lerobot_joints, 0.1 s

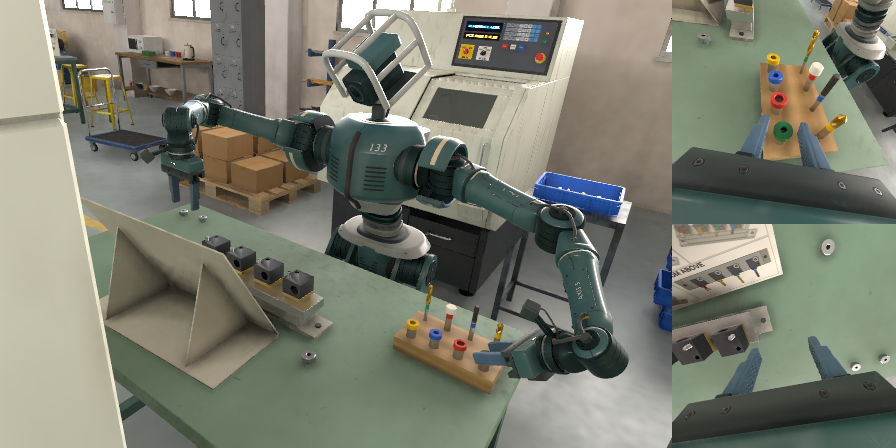R joints 115 62 -104 103 -77 96 41, 439 -313 182, 0 -1 -100, 0 -100 1, 66. L joints 79 72 -96 51 -38 109 -126, 376 480 72, -22 -79 -57, -96 27 0, 40. Torso joints 366. Base. Camera 1121 612 631, -76 -51 -41, -57 82 6
{"right_j1.pos": 115.3, "right_j2.pos": 61.6, "right_j3.pos": -104.1, "right_j4.pos": 103.3, "right_j5.pos": -76.9, "right_j6.pos": 95.6, "right_j7.pos": 41.1, "right_grip.pos": 60, "left_j1.pos": 78.9, "left_j2.pos": 72.4, "left_j3.pos": -96.5, "left_j4.pos": 51.5, "left_j5.pos": -38.1, "left_j6.pos": 109.2, "left_j7.pos": -125.7, "left_grip.pos": 36, "t1.pos": 366.5, "forward.pos": 0.0, "left.pos": 0.0, "turn_left.pos": 0.0}

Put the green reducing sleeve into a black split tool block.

{"right_j1.pos": 115.3, "right_j2.pos": 61.6, "right_j3.pos": -104.1, "right_j4.pos": 103.3, "right_j5.pos": -76.9, "right_j6.pos": 95.6, "right_j7.pos": 41.1, "right_grip.pos": 60, "left_j1.pos": 78.7, "left_j2.pos": 72.3, "left_j3.pos": -96.5, "left_j4.pos": 51.4, "left_j5.pos": -38.1, "left_j6.pos": 109.1, "left_j7.pos": -125.9, "left_grip.pos": 36, "t1.pos": 366.5, "forward.pos": 0.0, "left.pos": 0.0, "turn_left.pos": 0.0}
